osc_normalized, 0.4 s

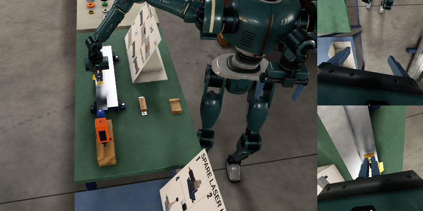R 76 -720 77, 0 -1 -100, 25 -97 1, 8. L 442 -9 394, 0 0 -100, 0 100 0, 110. Base. Camera 1143 -354 1070, -68 -4 -74, -8 100 2

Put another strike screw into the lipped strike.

[0.000, 0.000, -0.012, 0.000, 0.000, 0.000, 1.00, 0.000, 0.000, 0.000, 0.000, 0.000, 0.000, -1.00, 0.000, 0.000, 0.000]
